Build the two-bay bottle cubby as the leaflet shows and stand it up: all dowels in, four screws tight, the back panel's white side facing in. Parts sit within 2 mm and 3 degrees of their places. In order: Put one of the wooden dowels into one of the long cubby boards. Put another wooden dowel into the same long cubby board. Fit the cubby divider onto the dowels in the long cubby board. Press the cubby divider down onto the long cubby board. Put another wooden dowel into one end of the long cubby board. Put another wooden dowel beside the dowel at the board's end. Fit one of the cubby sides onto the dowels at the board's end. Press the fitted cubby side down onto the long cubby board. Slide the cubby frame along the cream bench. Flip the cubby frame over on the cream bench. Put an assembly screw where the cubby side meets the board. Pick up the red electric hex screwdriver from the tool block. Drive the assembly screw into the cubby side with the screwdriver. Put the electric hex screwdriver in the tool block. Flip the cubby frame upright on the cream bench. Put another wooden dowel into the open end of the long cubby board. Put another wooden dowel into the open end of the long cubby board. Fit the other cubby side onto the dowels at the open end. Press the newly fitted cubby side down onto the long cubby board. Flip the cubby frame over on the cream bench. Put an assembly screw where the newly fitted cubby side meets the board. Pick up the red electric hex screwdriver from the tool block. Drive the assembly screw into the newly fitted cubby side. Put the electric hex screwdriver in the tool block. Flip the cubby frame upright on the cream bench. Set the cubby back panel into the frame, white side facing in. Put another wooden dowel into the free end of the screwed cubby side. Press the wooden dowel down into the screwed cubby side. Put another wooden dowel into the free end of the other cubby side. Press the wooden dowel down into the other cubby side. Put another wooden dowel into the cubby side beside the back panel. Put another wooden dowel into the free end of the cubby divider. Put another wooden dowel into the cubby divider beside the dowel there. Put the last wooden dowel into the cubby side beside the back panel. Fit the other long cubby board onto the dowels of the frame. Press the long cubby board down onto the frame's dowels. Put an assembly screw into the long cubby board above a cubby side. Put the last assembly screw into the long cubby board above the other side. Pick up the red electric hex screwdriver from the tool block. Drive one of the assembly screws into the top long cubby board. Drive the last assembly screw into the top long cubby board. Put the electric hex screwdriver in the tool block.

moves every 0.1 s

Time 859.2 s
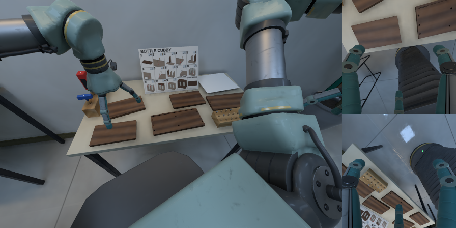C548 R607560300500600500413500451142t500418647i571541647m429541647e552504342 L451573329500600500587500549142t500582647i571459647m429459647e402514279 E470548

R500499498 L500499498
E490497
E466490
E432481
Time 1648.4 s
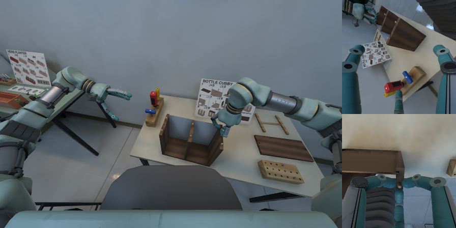C549 R564619331500600501573500432017t500484632i514509632m486509632e624564295 L442599359580559489456546423142t500582646i571459646m429459647e381576297 E500549

L489481509508493522500
R501497499 L488481509508493522500
R500489499i501500500 L487480508508493523500
R500478498 L486481508508493523500
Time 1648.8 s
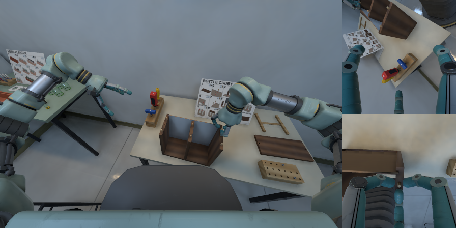C549 R564617331500600501573500432019t500483632i515509632m485509632e624564295 L438594363564577501451541423142t500582646i571459646m429459647e378568297 E500549

R500471498 L485481507508493523500
R500470499 L483482507508493523500
R500478499 L482484507508493523500
R500487499 L480485507509493523500
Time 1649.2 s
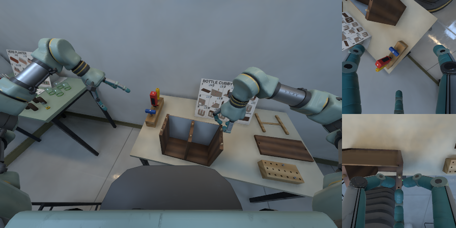C549 R564609331500600501573500432019t500482632i515509632m485509632e624559296 L432589366543590512448536422142t500582646i571459646m429459647e377560298 E500549

L479488507509493522500
L478491507508493522500
L478498507508493521500
L477504507507493521500
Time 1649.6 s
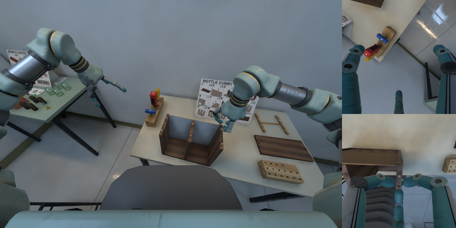C549 R564609331500600501573500432019t500482632i515509632m485509632e624558296 L424588369519595523446530421142t500582646i571459646m429459647e377554298 E500549

L477512506507494519500
L479517505506495517500
L485515503504496511500
hold
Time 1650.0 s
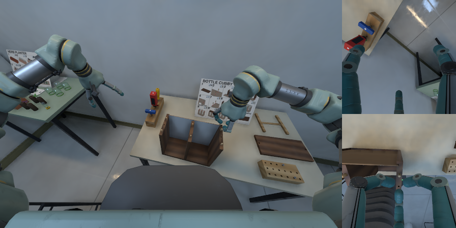C549 R564609331500600501573500432019t500482632i515509632m485509632e624558296 L417592371502595530446526420142t500582646i571459646m429459647e376553298 E500549

hold
hold
L500499499
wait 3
L499499499
hold
